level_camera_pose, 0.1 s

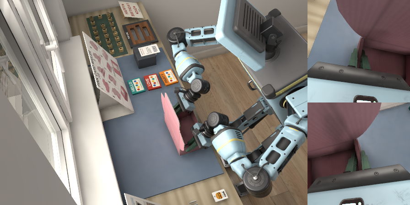R 44 1269 925, -62 76 -18, -29 -1 96, 15. L 106 1274 727, -61 77 -19, -31 -1 95, 9. Base. Camera 1326, -3 79 62, 100 4 0
R511817481438576482471499596015 L526818432439577481469499595009 B500500500

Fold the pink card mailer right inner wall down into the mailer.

R510818482438577486472496596009 L527819432439577481469500595000
